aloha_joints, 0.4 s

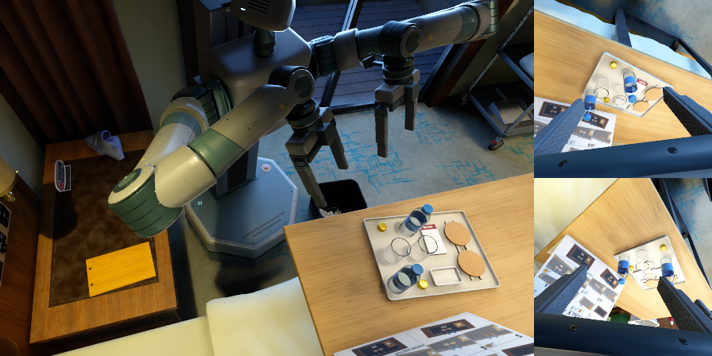R joints 118 39 -70 130 98 -93 71, 481 -105 1111, 52 22 -83, -40 91 -1, 115. L joints 127 35 -82 126 108 -100 102, 467 143 1102, 41 7 -91, -18 98 -1, 128. Torso joints 546. Base. Camera 714 -530 1769, -41 38 -83, 58 81 9
[2.218, 0.617, -1.426, 2.196, 1.879, -1.747, 1.784, 1.00, 2.056, 0.681, -1.223, 2.275, 1.716, -1.616, 1.248, 0.90, 0.546, 0.000, 0.000, 0.000]

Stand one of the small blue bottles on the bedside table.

[2.063, 0.660, -1.560, 2.000, 1.776, -1.715, 1.879, 1.00, 1.909, 0.569, -1.300, 2.025, 1.630, -1.572, 0.921, 0.77, 0.546, 0.000, 0.000, 0.000]
